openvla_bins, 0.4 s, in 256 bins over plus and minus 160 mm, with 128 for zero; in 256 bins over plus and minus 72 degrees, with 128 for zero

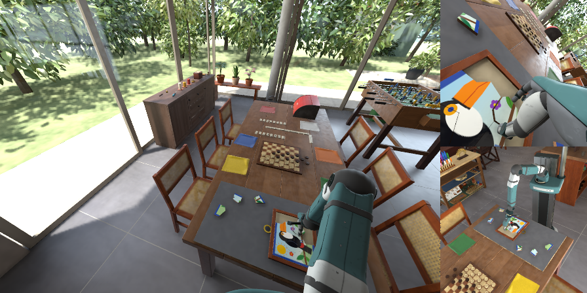R 444 460 904, 4 89 46, 38 -44 81, 37, tips 15 11 124, 15 80 125, 6 45 63. Base. Camera 1715, 0 -80 -61

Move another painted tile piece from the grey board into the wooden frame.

140 133 119 124 130 130 115 128 127 128 128 131 128 128 127 136 128 128 128
